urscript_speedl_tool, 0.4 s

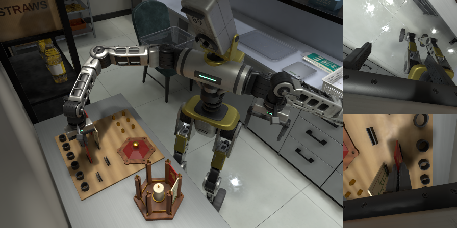R -366 877 719, 0 100 0, -83 0 -56, 2. L 349 656 612, 0 100 0, -88 0 48, 110. Base. Camera 1010, 2 69 72, 100 -3 0

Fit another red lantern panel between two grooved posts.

speedl(in_tool([0.022, -0.007, -0.131, 0.00, 0.00, -0.05]), a=5) # right
rq_move(255) # right
speedl(in_tool([0.000, 0.000, 0.000, 0.00, 0.00, 0.00]), a=5) # left
rq_move(0) # left
set_base([0.000, 0.000, 0.000])
